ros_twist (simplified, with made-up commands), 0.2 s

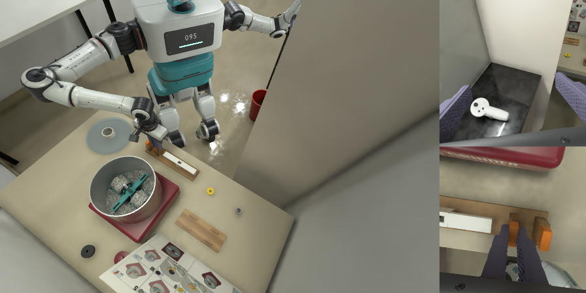R 369 -265 825, 0 0 -100, -85 -53 0, 13. L 393 392 1137, 72 -46 -52, -50 -86 6, 128. Base. Camera 854 -281 1627, -40 29 -87, 45 89 8

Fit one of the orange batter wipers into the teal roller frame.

right_twist: {linear: {x: 0.000, y: 0.000, z: 0.100}, angular: {x: 0.00, y: 0.00, z: 0.00}}
right_gripper: {position: 0.000}
left_twist: {linear: {x: 0.000, y: 0.000, z: 0.000}, angular: {x: 0.00, y: 0.00, z: 0.00}}
left_gripper: {position: 0.128}
cmd_vel: {linear: {x: 0.000, y: 0.000}, angular: {z: 0.00}}
